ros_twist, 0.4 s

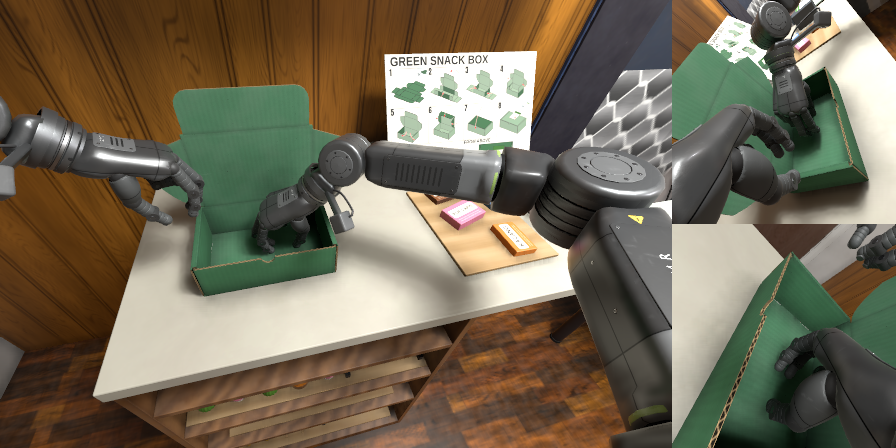R 559 -34 18, 15 1 -99, 10 99 2, 33, tips 15 23 124, 24 72 125, 6 71 125, -10 40 66, -22 39 59. L 536 116 146, 8 -15 -99, -28 95 -16, 22, tips 15 -29 124, 23 -66 125, 6 -66 125, -10 -41 60, -22 -40 54. Base. Head -14 34. Camera 161 -21 447, 69 -20 -69, -24 -97 4

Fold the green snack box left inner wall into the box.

right_twist: {linear: {x: 0.000, y: 0.000, z: 0.000}, angular: {x: 0.00, y: 0.00, z: 0.00}}
right_gripper: {position: 0.033}
right_thumb: {thumb_x: 0.000, thumb_y: -0.002, thumb_z: 0.003}
right_index: {index_x: 0.000, index_y: 0.000, index_z: 0.000}
right_middle: {middle_x: 0.000, middle_y: 0.000, middle_z: 0.000}
right_ring: {ring_x: 0.000, ring_y: 0.000, ring_z: 0.000}
right_little: {little_x: 0.000, little_y: 0.000, little_z: 0.000}
left_twist: {linear: {x: -0.022, y: 0.007, z: 0.123}, angular: {x: 0.01, y: -0.09, z: 0.70}}
left_gripper: {position: 0.025}
left_thumb: {thumb_x: -0.001, thumb_y: 0.003, thumb_z: 0.002}
left_index: {index_x: 0.000, index_y: 0.000, index_z: 0.000}
left_middle: {middle_x: 0.000, middle_y: -0.003, middle_z: 0.002}
left_ring: {ring_x: 0.000, ring_y: 0.001, ring_z: 0.003}
left_little: {little_x: 0.002, little_y: 0.000, little_z: 0.013}
cmd_vel: {linear: {x: 0.000, y: 0.000}, angular: {z: 0.000}}
head: {pan: 0.00, tilt: 0.00}
